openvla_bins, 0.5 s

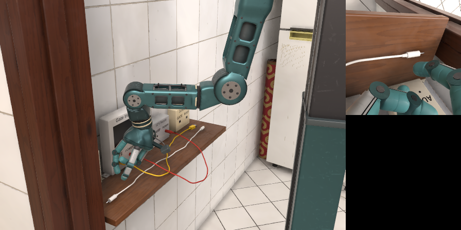R -144 175 1046, -39 92 7, -73 -26 -64, 35, tips 0 29 107, 21 12 152, -21 12 152. Base. Camera 611, -1 -93 -36

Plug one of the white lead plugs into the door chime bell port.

112 142 118 129 67 102 60 128 128 128 128 128 128 128 128 128 128 128 128
